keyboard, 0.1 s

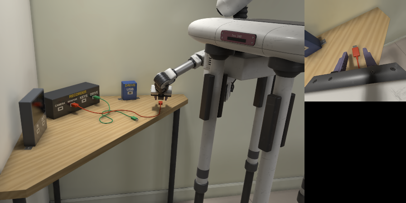R 70 514 1528, 3 67 74, 100 1 -5, 46. Base. Camera 559, 1 33 94, 100 -4 0

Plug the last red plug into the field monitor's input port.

> f8 w5
